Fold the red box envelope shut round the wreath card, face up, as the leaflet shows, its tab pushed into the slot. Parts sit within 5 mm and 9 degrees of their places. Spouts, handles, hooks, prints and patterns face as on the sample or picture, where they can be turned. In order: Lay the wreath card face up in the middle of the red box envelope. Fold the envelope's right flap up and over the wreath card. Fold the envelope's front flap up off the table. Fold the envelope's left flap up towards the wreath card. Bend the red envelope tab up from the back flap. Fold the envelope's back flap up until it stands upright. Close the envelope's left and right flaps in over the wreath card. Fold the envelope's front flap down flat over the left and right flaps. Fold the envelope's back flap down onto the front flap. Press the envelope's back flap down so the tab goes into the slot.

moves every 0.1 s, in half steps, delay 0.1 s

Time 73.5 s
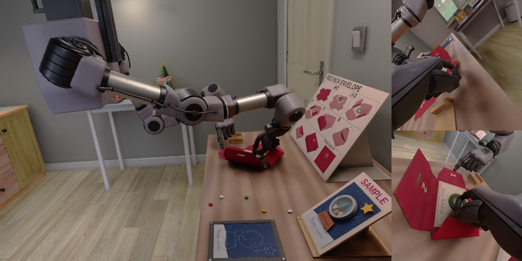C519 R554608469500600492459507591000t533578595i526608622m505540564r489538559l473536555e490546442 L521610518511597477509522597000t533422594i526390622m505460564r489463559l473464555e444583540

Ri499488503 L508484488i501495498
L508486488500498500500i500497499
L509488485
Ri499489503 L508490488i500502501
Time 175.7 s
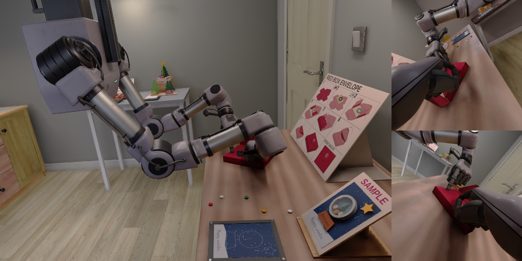C519 R538609461492594533504467594000t533578595i526610621m505540564r489538559l473537554e464577423 L524607499501598479480521596000t533422594i526390621m505460564r489463559l473464555e446583520

hold
hold
R501492502
R504484505497498500500
R517482515489494499500
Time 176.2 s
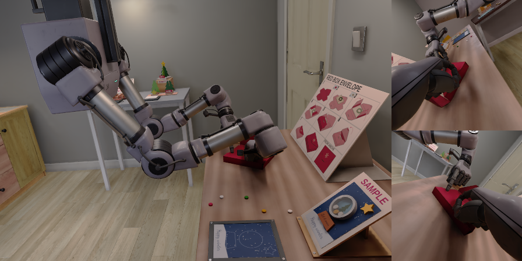C519 R538608461492594533504467594000t533578595i526609622m505540564r489538559l473537554e465577423 L524607499501598479480521596000t533422594i527389621m505460564r489463559l473464555e446583520

R530484527479490496500i500501500
R540482540473486496500
R545482543471484496500 Li500502501
R544484542472484494500
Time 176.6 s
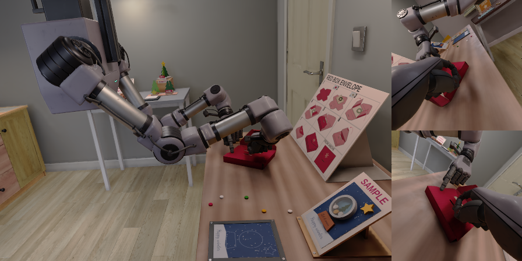C519 R545605467492598518496482598000t533578595i526610622m505540564r489538559l473537554e472570431 L524607499501598479480521596000t533422594i527389621m505460564r489463559l473464555e446583520

R540490540476486496500
R530504537485492497500 Li500503501
R522516531
R511524517
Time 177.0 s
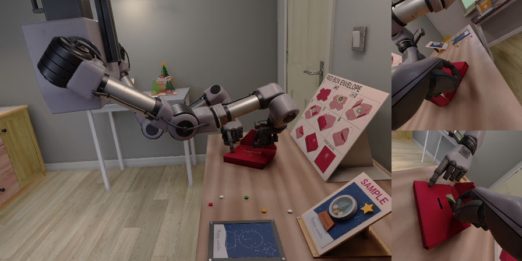C519 R553605475494600503487496599000t533578595i526610622m505540564r489538559l473537554e483557441 L524607499501598479480521596000t533422594i527389621m505460564r489463559l473464555e446583520

R504524505
R500518497
R496512495
R495508494
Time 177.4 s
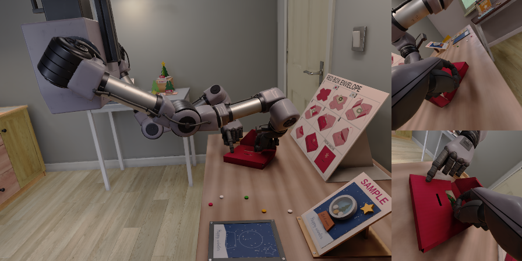C519 R554609476494600503487496599000t533578595i526610622m505540564r489538559l473537554e484554442 L524607499501598479480521596000t533422594i526390621m505460564r489463559l473464555e446583520

R495504494
R495500494 Li500503501
R494500492
hold
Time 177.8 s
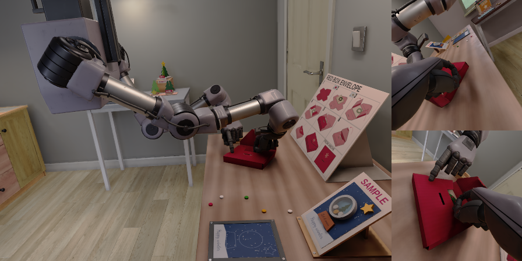C519 R553609474494600503487496599000t533578595i526610622m505540564r489538559l473537554e483556441 L524607499501598479480521596000t533422594i526390621m505460564r489463559l473464555e446583520

R499498498
R501490502
R501482502 Li500502501
R495470494501500502500
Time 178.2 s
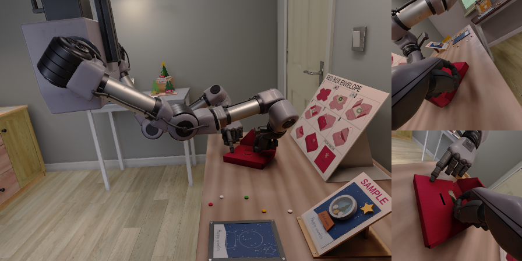C519 R552608474494600503487496599000t533578595i526610622m505540564r489538559l473537554e483557441 L524607499501598479480521596000t533422594i526390621m505460564r489463559l473464555e446583520

R486468483506502501500
R467484462517510502500
R449506446527516504500
R440518438532518508500
